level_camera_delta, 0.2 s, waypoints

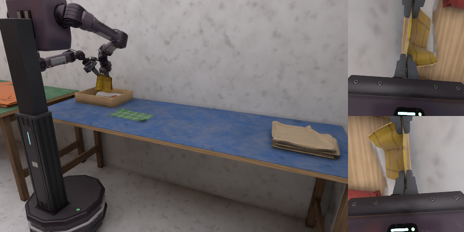R -548 364 1946, -7 79 61, 34 -56 76, 3. L -634 363 1986, 50 79 36, -34 56 -76, 2. Base. Camera 576, 0 35 94, 100 0 0

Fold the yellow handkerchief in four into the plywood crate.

R500500500500500500502 L500500500500500500498 B500500500
